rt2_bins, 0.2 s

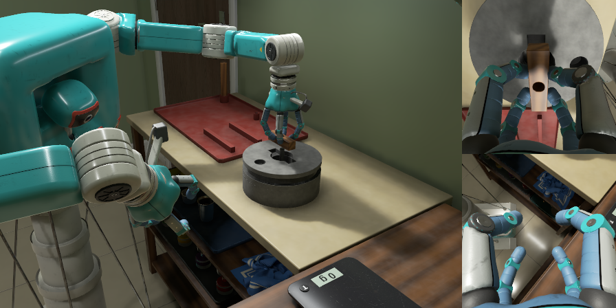R 451 -244 961, 3 71 -70, 69 -53 -50, 53, tips 0 -33 123, 34 0 123, 0 33 123, -33 0 123. L 559 188 910, 1 0 -100, 0 -100 0, 26, tips 0 19 122, 21 0 122, 0 -20 122, -20 0 122. Base. Camera 706 -782 1342, -25 86 -44, 96 27 -2

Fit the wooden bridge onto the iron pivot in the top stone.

0 128 128 128 128 128 128 147 128 128 128 128 128 128 128 128 128 128 128 128 129 130 124 128 128 128 232 128 128 128 128 128 128 128 128 128 128 128 128 128 128 128
